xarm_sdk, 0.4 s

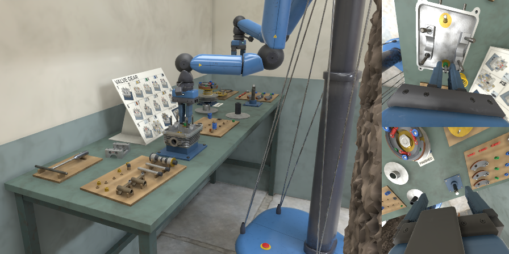R 562 -393 265, 0 0 -100, 0 -100 0, 94. L 357 389 115, 0 0 -100, 98 20 0, 19. Base. Camera -434 1403 484, 57 -76 -30, -80 -60 0
right.set_servo_cartesian([562.3, -393.5, 264.6, 180.0, 0.0, 0.0])
right.set_gripper_position(850)
left.set_servo_cartesian([357.4, 389.2, 115.4, -179.9, 0.1, 101.5])
left.set_gripper_position(167)
base.move(0.0, 0.0, 0.0)

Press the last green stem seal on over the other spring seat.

left.set_servo_cartesian([357.7, 382.9, 169.5, -180.0, 0.1, 101.5])
base.move(0.0, 0.1, 0.0)
